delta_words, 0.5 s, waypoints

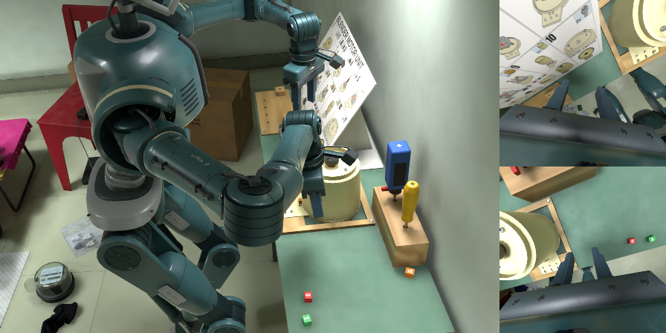R 88 798 839, 15 99 0, -2 0 -100, 34. L 87 754 1177, 0 100 0, -66 0 -75, 50. Base. Camera 1734, -4 63 77, 100 7 0

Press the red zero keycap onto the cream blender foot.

R left 49 down 94 near 146 tipnear 1 ccw 1 tipright 8 L right 0 tipaway 0 B500500500
